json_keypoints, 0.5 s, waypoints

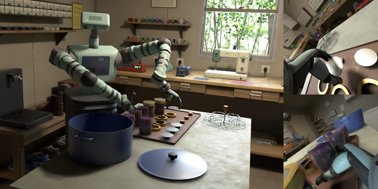R 469 183 43, 65 68 -34, 73 -69 0, 81, tips 13 -10 104, 20 88 105, 6 88 106. L 544 345 102, 1 0 -100, -21 -98 0, 59, tips 12 -3 104, 20 -75 105, 5 -75 105. Base. Camera 2020 -572 571, -88 42 -23, 42 91 5
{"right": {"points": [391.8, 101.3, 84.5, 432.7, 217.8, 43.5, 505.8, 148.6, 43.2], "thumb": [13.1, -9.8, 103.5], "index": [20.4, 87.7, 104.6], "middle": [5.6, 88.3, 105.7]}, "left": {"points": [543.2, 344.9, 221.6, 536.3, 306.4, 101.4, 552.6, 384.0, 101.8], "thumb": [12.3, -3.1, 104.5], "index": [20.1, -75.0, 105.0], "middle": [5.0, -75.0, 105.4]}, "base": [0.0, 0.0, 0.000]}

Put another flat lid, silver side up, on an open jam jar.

{"right": {"points": [398.5, 106.4, 85.1, 438.9, 223.2, 44.2, 512.3, 154.3, 43.9], "thumb": [12.5, -10.6, 102.9]}, "left": {"points": [486.6, 220.3, 256.1, 473.2, 183.6, 136.2, 500.1, 256.6, 136.1], "thumb": [13.3, -4.0, 104.5], "index": [20.2, -73.6, 105.0], "middle": [5.0, -76.0, 105.4]}, "base": [0.0, -0.1, -0.001]}
